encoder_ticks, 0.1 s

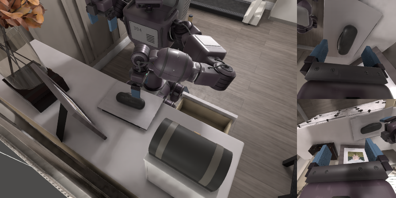R joints 137 50 -83 94 -46 97 -104, 460 -3 1417, 0 0 -100, 0 100 0, 94. L joints 81 70 -49 118 94 -102 -10, 532 217 1201, 14 1 -99, 96 23 14, 94. Torso joints 247. Camera 942 524 1829, -49 -31 -82, -53 85 -1
3608,2613,1109,3119,1524,3156,864,94,2967,2839,1496,3396,3123,890,1938,94,247

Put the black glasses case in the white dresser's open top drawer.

3605,2612,1108,3119,1523,3154,864,94,2975,2804,1464,3361,3105,900,1883,94,248
